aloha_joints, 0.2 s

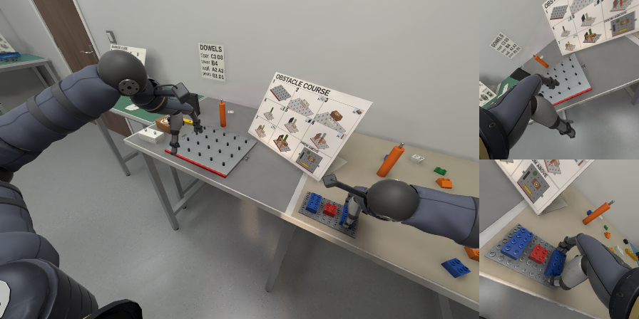R joints 95 43 -104 119 50 -79 94, 522 -147 30, 0 0 -100, 98 -18 0, 57, tips 15 12 124, 24 84 125, 7 84 125, -10 42 55, -22 42 51. L joints 87 77 -60 122 78 -87 43, 470 330 203, 0 0 -100, -100 0 0, 96, tips 15 12 123, 23 -106 124, 6 -106 125, -10 -40 67, -21 -39 60. Torso joints 628. Base. Head 22 40. Camera 127 32 487, 71 29 -64, 37 -93 0
[1.521, 1.340, -1.049, 2.128, 1.361, -1.515, 0.754, 1.00, 0.015, 0.012, 0.123, 0.023, -0.106, 0.124, 0.006, -0.106, 0.125, -0.010, -0.040, 0.067, -0.021, -0.039, 0.060, 1.659, 0.743, -1.814, 2.079, 0.878, -1.381, 1.648, 0.60, 0.015, 0.012, 0.124, 0.024, 0.084, 0.125, 0.007, 0.084, 0.125, -0.010, 0.042, 0.055, -0.022, 0.042, 0.051, 0.628, 0.000, 0.000, 0.000, 0.384, 0.698]

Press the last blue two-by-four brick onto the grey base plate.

[1.508, 1.340, -1.057, 2.129, 1.349, -1.501, 0.757, 1.00, 0.015, 0.012, 0.123, 0.023, -0.106, 0.124, 0.006, -0.106, 0.125, -0.010, -0.040, 0.067, -0.021, -0.039, 0.060, 1.645, 0.735, -1.855, 2.062, 0.851, -1.347, 1.667, 0.44, 0.018, 0.050, 0.114, 0.022, 0.063, 0.122, 0.006, 0.065, 0.121, -0.010, 0.042, 0.055, -0.021, 0.042, 0.051, 0.633, 0.000, 0.000, 0.000, 0.383, 0.698]
